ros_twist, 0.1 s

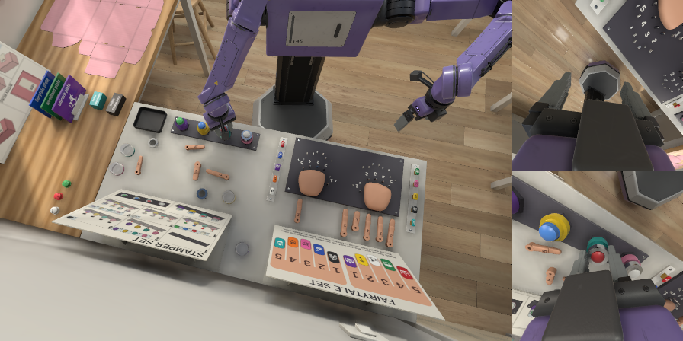R 396 -313 60, 0 0 -100, -49 87 0, 38. L 400 309 165, 0 0 -100, 41 -91 0, 94. Base. Camera 826 -157 984, -29 -3 -96, -3 100 -3

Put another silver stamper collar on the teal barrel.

right_twist: {linear: {x: 0.000, y: 0.000, z: 0.000}, angular: {x: 0.00, y: 0.00, z: -2.01}}
right_gripper: {position: 0.028}
left_twist: {linear: {x: 0.000, y: 0.000, z: 0.000}, angular: {x: 0.00, y: 0.00, z: 0.00}}
left_gripper: {position: 0.094}
cmd_vel: {linear: {x: 0.000, y: 0.000}, angular: {z: 0.00}}
